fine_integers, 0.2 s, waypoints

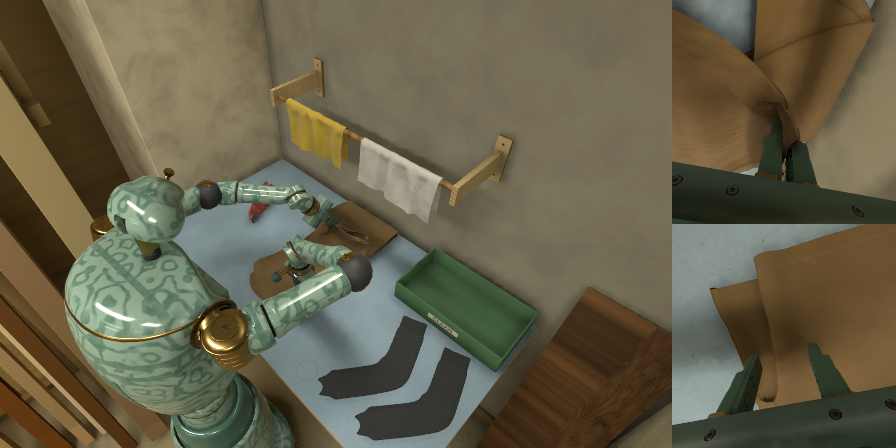R 409 -88 54, 1 0 -100, 10 100 0, 51. L 681 5 108, 52 -34 -78, 81 -8 58, 6. Base. Camera -117 -703 1158, 53 47 -70, 64 -77 -2
40876,-8833,5422,1521,31314,-37,5085,68092,549,10767,19225,15843,2649,582,0,0,0

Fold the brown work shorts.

40860,-8861,3199,1527,31297,-14,5085,68072,579,10818,19212,15826,2655,403,50,31,0
